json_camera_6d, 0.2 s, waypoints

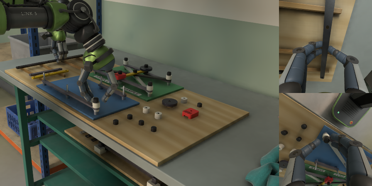R -125 9 911, -9 92 38, -98 -15 11, 28, tips 0 -22 145, 12 22 146, -12 22 147. L -374 -159 1427, -4 93 37, -69 -30 66, 10, tips 0 13 144, 12 -14 146, -12 -14 146. Base. Camera 429, 4 -93 -37
{"right": {"position": [-0.125, 0.009, 0.911], "rotation": [-0.159, 0.363, -0.918, -0.983, -0.147, 0.112], "gripper": 0.028, "thumb": [0.000, -0.022, 0.145], "index": [0.012, 0.022, 0.146], "middle": [-0.012, 0.022, 0.147]}, "left": {"position": [-0.374, -0.159, 1.427], "rotation": [-0.722, 0.229, -0.653, -0.691, -0.297, 0.659], "gripper": 0.010, "thumb": [0.000, 0.013, 0.144], "index": [0.012, -0.014, 0.146], "middle": [-0.012, -0.014, 0.146]}, "base": [0.000, 0.000, 0.000]}

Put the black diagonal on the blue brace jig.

{"right": {"position": [-0.113, -0.008, 0.908], "rotation": [-0.163, 0.360, -0.919, -0.982, -0.145, 0.118], "gripper": 0.028, "thumb": [0.000, -0.023, 0.145], "index": [0.012, 0.022, 0.146], "middle": [-0.012, 0.022, 0.147]}, "left": {"position": [-0.371, -0.175, 1.415], "rotation": [-0.697, 0.239, -0.676, -0.717, -0.252, 0.650], "gripper": 0.000, "thumb": [0.000, -0.006, 0.134], "index": [0.012, 0.004, 0.138], "middle": [-0.012, 0.005, 0.138]}, "base": [0.000, 0.000, 0.000]}
